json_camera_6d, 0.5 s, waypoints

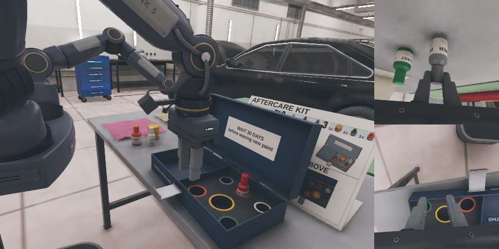R 4 92 455, -4 95 32, -52 -30 80, 32. L 50 -10 1056, 64 76 8, 24 -30 92, 17. Base. Camera 403, 4 -95 -32
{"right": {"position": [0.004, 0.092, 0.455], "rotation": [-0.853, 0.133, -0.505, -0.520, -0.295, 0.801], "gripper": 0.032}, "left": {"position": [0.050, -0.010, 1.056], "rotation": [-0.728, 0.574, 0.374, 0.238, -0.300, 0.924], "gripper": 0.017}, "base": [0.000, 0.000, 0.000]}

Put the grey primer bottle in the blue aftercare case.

{"right": {"position": [0.004, 0.092, 0.456], "rotation": [-0.857, 0.132, -0.498, -0.514, -0.289, 0.807], "gripper": 0.032}, "left": {"position": [0.050, -0.023, 1.051], "rotation": [-0.729, 0.577, 0.369, 0.236, -0.295, 0.926], "gripper": 0.000}, "base": [0.000, 0.000, 0.000]}
